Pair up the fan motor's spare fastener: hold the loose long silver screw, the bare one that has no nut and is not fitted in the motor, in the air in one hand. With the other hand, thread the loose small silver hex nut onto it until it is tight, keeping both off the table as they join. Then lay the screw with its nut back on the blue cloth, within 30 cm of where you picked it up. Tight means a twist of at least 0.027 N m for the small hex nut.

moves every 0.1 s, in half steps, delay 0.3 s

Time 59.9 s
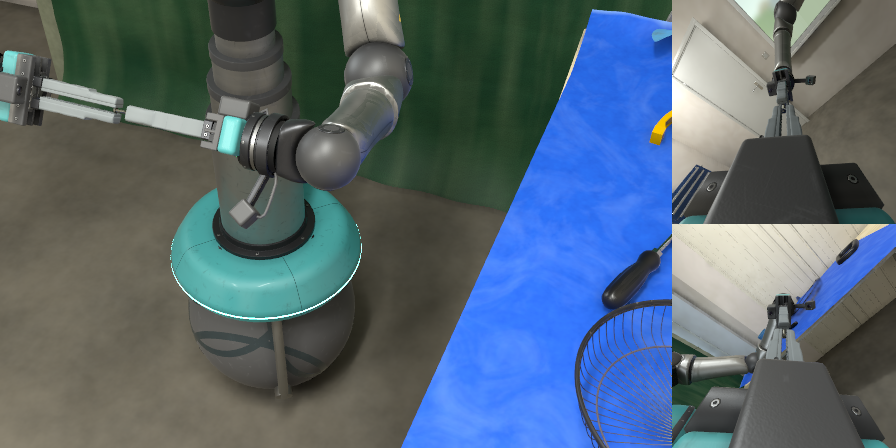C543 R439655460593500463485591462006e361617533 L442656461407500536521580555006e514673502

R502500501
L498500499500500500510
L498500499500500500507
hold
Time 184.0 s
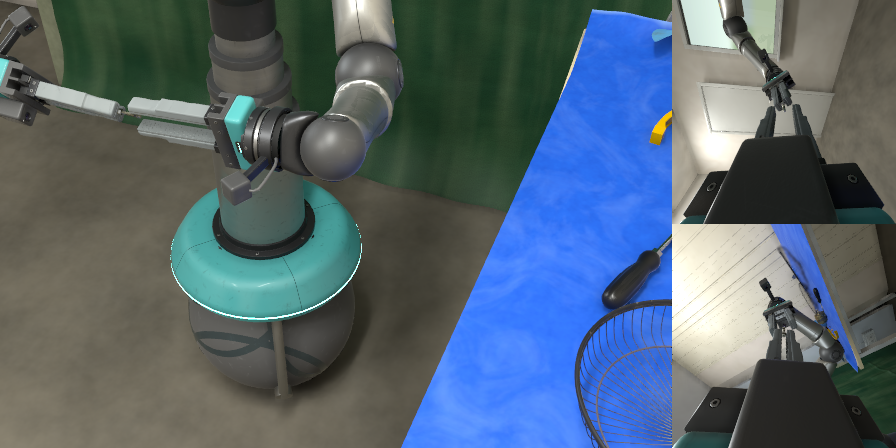C543 R439655460593505464517581556006e363610530 L444656459407510536521593531024e513672500

R500500500481496528500 L502502501590478448500
R500500500480494530500 L502502501589476447500
R500502500478492534500 L503502499589472447500e512486486
R500502500478490534500 L502502501588468449500
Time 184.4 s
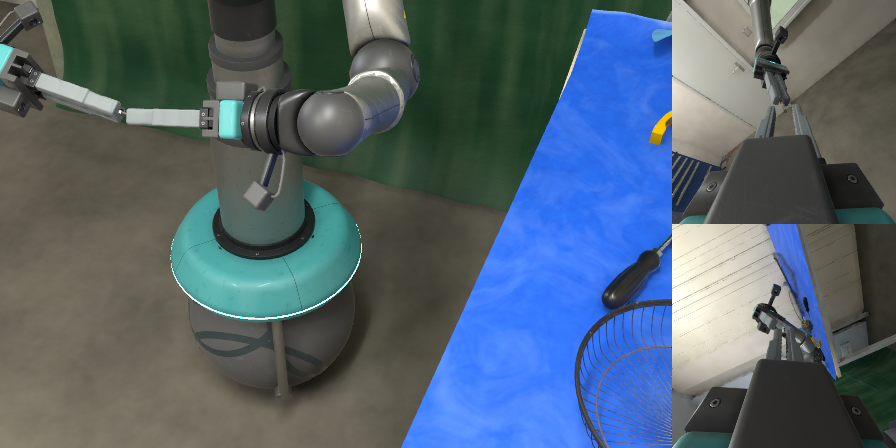C543 R439655460592518465500589546006e363604531 L444657460409523535541541581024e518669498

R500500500478488534500 L500502500586464448500
R500500500478488534500 L500502500584462447500
R500500500478486534500 L500502500583458449500
R498500499478484534500 L499502502582454450500
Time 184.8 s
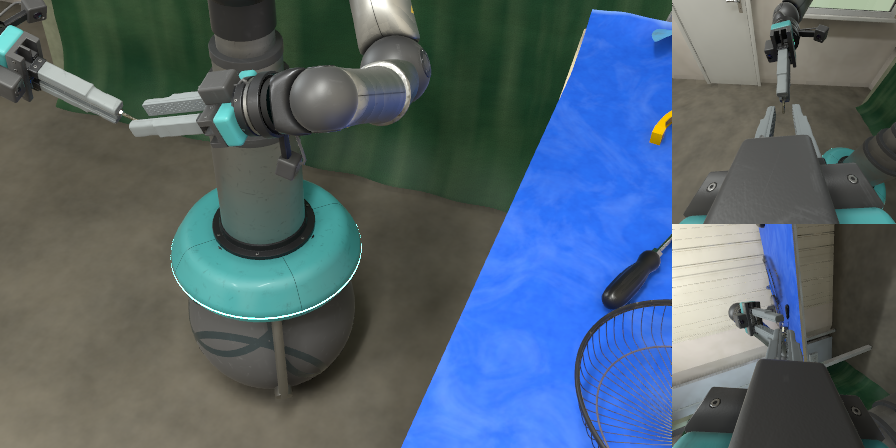C543 R439655460588534466476592530006e365596531 L445657460413536533523470592024e521666495

R500500500480484535500 L496502503581450452500
R499500502481482533500 L495502502580448451500e498486486
R499500502482480531500 L496502503578446450500
R497498501482480531500 L495500502577442452500
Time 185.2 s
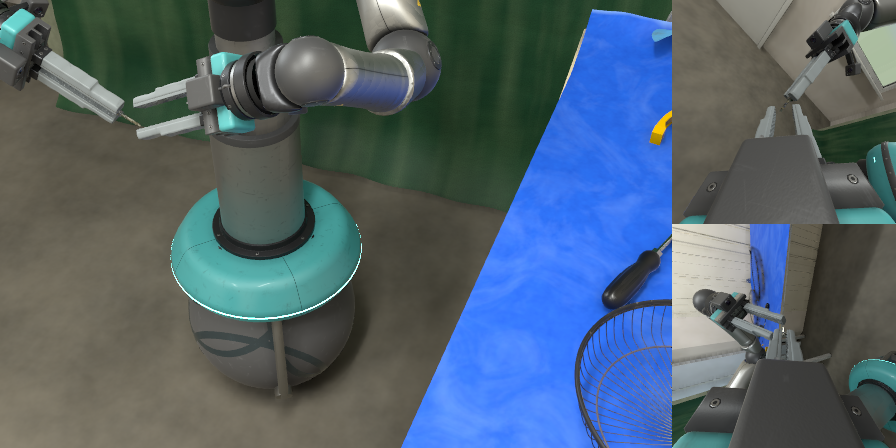C543 R439655460581550469451586511006e369587530 L444658460418548531476422558024e523662491

R497498501484480530500 L495500502574440453500
R499500502486482527500 L496502503571436454500
R500498500488482523500 L494502503571434456500e507476483
R502496501490484520500 L494502503568430456500
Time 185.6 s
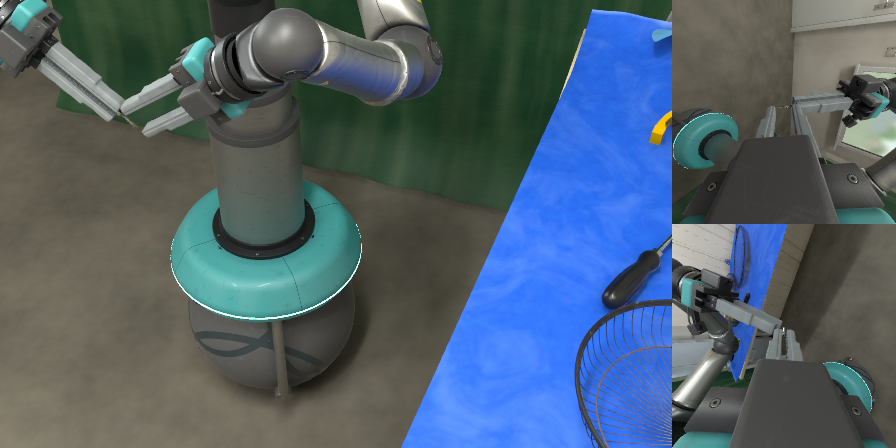C543 R438655461571564472432573492006e376579529 L443658460425560529436423494024e523658488

R500498500493486517500 L495500502565428457500
R500500500495488513500 L497500501557434460500
R500500500494490511500 L497500501549442467500e507472483
R500500500495494509500 L497500501535454476500
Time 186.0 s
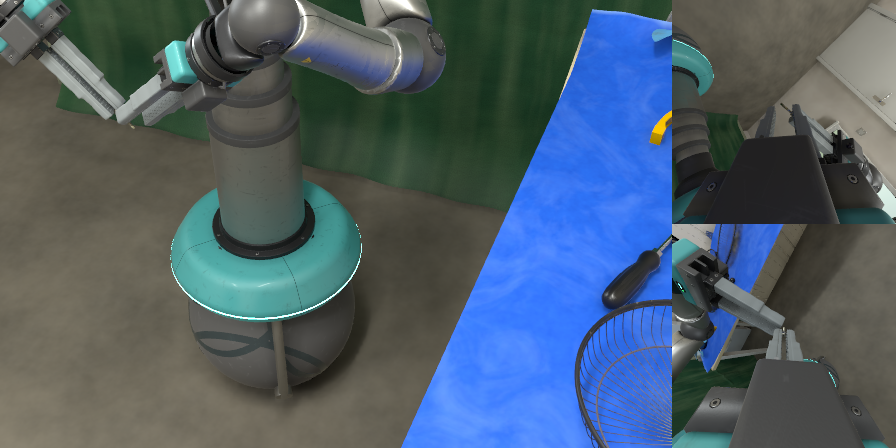C543 R438655461564573475423560478006e381573528 L442658461433570525437465431024e523654484

R500500500497496505500 L499498502522468484500
L497500501511482492500
L498500499
L500500500503500499500
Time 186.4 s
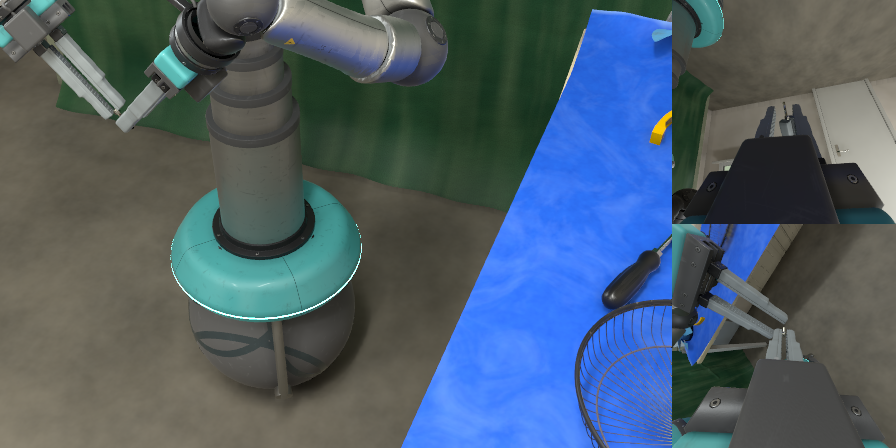C543 R438655461560576476421554472006e384571527 L442658461439576523461497408024e523649482

hold
L500500500500500500500
hold
L498502499
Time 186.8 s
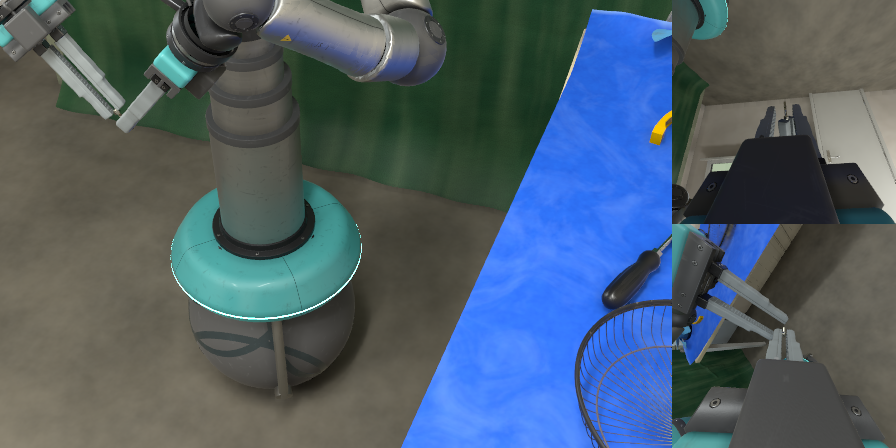C543 R438655461560576476421554472006e384571527 L441658461440576524464500407024e523649481

L496506500
L493510501
L493508501
L495506502
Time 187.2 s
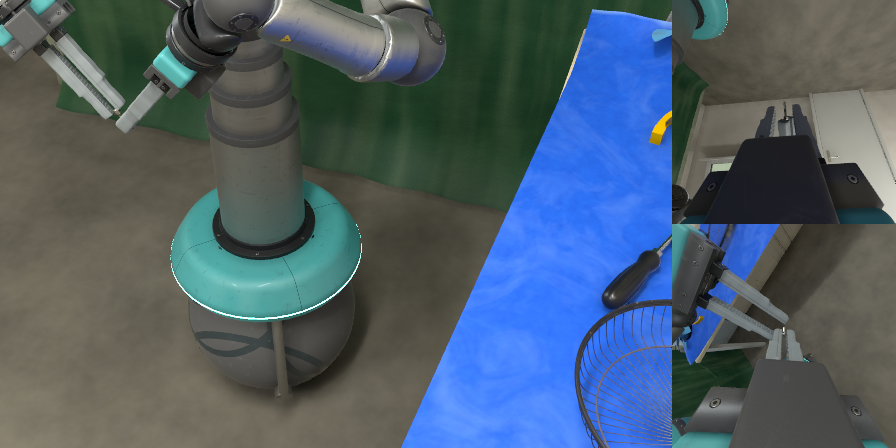C543 R438655461560576476421554472006e384571527 L441658461440576523464500407024e522649482

L496504503
hold
hold
L500500500500500500476
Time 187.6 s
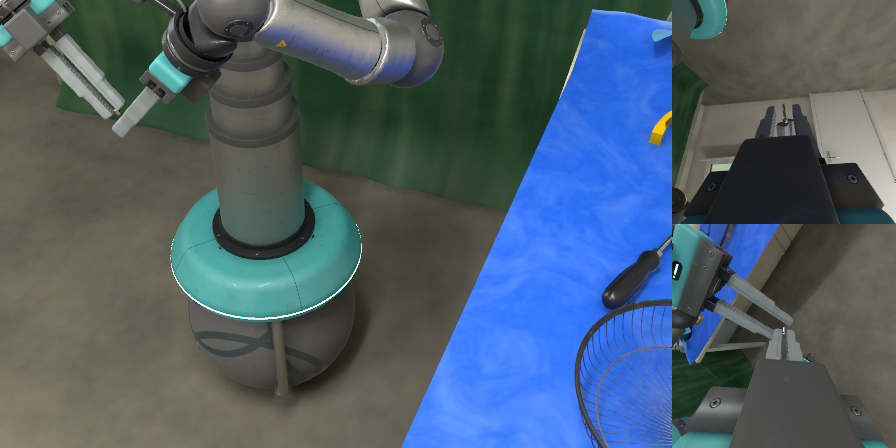C543 R438655461560576476421554472006e384571527 L440660461440576523464500407024e522650482

hold
hold
hold
hold
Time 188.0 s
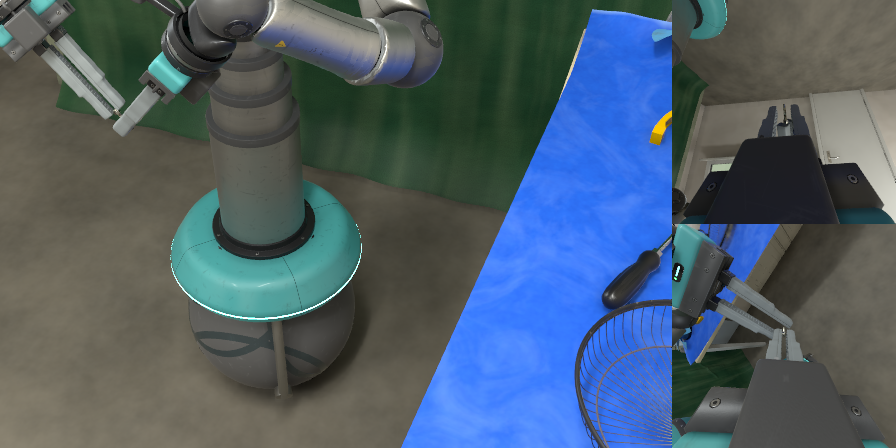C543 R438655461560576476421554472006e384571527 L440660461440576523464500407010e522650482

hold
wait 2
R500500500500500500510
hold
hold
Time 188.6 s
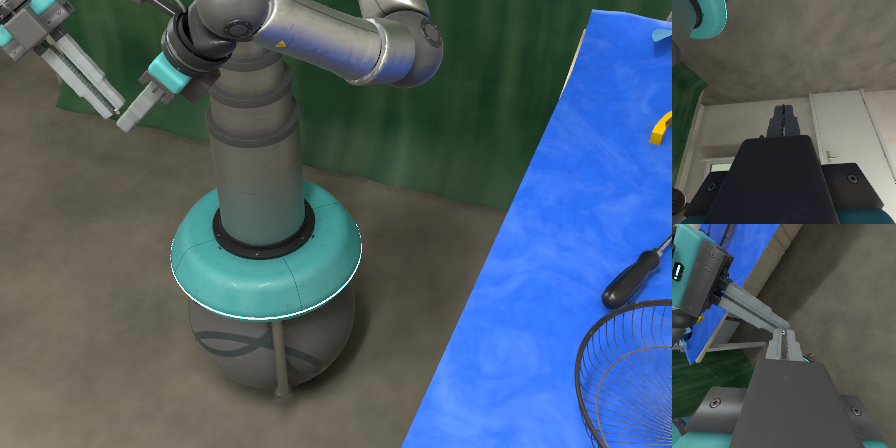C543 R438655461561576477421554472006e384571527 L440660461440576523464500407003e522650482

hold
R497498501
R494492503
R486484506e486496513
R477476510e480494521
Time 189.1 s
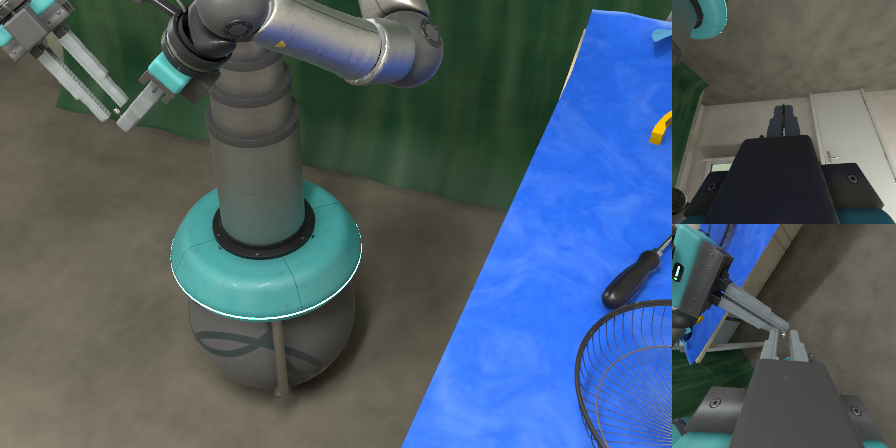C543 R438655461561576477421554472016e384571527 L440660461440576523464500407003e522650482

R466466514e475490530 L506502497
R455460517e471490539 L517504493499500497500
R453462516e470494541 L537508485497498492500
R458468516e473498535 L561514478498498487500
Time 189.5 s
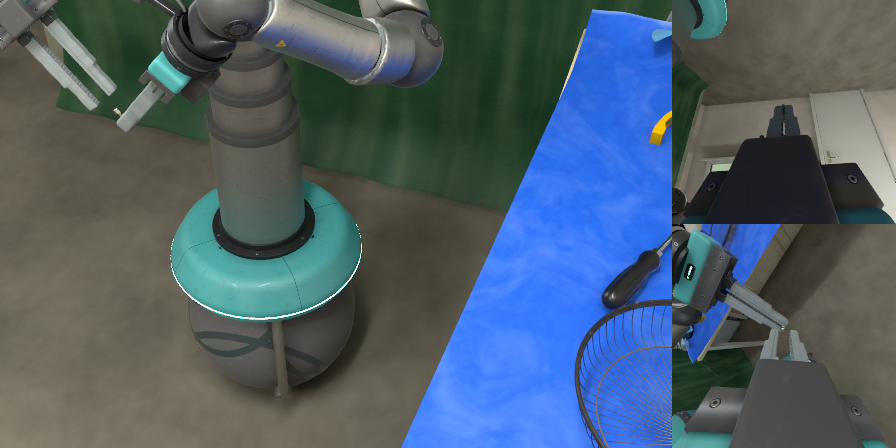C543 R433650463561576477421554472016e380570532 L440660461440576523464500407003e522650482

R468476513e480498526 L586518468496498482500e556468505
R480484508e489498517 L611524461496496478500e571458507
R489492503e494500508 L623526454495496475500e570456512
L628526454493496474500e567452515
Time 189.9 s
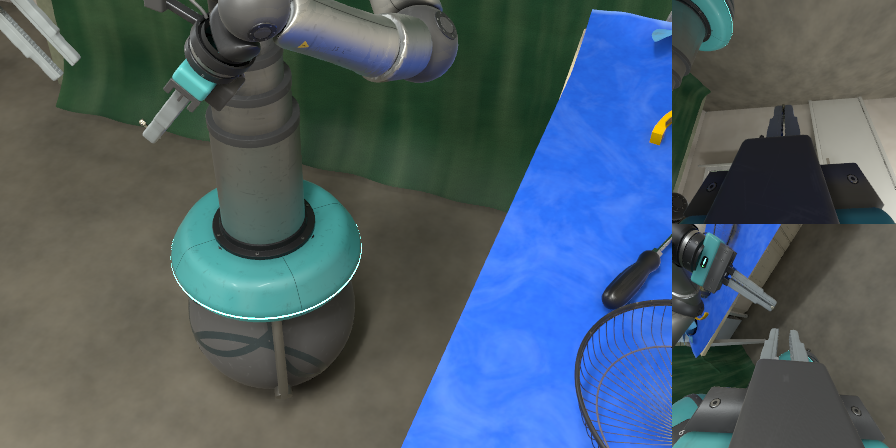C543 R425643466561576476421554472016e374569540 L452663457446582521465501406003e530647483

L629526452493496474500
L631526453493494474500
R500500500 L629528452492494473500
L629528452492496473500
